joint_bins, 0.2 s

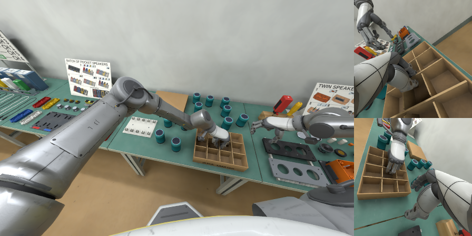R joints 23 117 -62 133 96 -8 -13, 402 -483 153, 0 0 -100, 82 57 0, 67, tips 12 9 134, 25 92 135, 7 93 135, -11 43 71. L joints 91 1 -118 73 -5 15 89, 433 -298 48, -3 -11 -99, 32 94 -12, 0, tips 17 -41 134, 26 -56 136, 7 -57 135, -11 -47 60. Torso joints 740. Base. Camera 133 -15 657, 66 -9 -74, -14 -99 0

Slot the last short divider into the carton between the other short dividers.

128 128 128 128 128 128 128 167 128 128 128 128 128 128 128 128 128 128 128 128 127 128 128 127 128 128 128 0 129 133 130 129 125 129 128 126 129 128 128 128 128 128 128 128
